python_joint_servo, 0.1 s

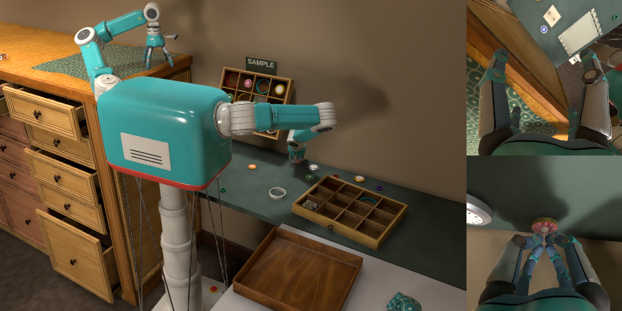R joints 65 57 -101 88 27 -28 38, 573 -313 34, 63 12 -77, 40 79 45, 9, tips 0 -11 123, 11 0 123, 0 11 123, -11 0 123. L joints 98 75 -60 106 -63 109 -31, 386 289 461, 0 0 -100, 0 -100 0, 126, tips 0 73 123, 73 0 123, 0 -73 123, -73 0 123. Torso joints 537. Base. Camera -1083 -797 1021, 78 38 -50, 43 -90 -2
right.servo_j([1.133, 0.991, -1.755, 1.532, 0.463, -0.480, 0.661])
right.gripper.move(0.009)
right.move_thumb(0.000, -0.011, 0.123)
right.move_index(0.011, 0.000, 0.123)
right.move_middle(0.000, 0.011, 0.123)
right.move_ring(-0.011, 0.000, 0.123)
left.servo_j([1.709, 1.317, -1.044, 1.853, -1.102, 1.905, -0.544])
left.gripper.move(0.126)
left.move_thumb(0.000, 0.073, 0.123)
left.move_index(0.073, 0.000, 0.123)
left.move_middle(0.000, -0.073, 0.123)
left.move_ring(-0.073, 0.000, 0.123)
torso.move(0.537)
base.move(0.000, 0.000, 0.000)

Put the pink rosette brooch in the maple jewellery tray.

right.servo_j([1.121, 0.984, -1.750, 1.519, 0.454, -0.475, 0.662])
right.gripper.move(0.008)
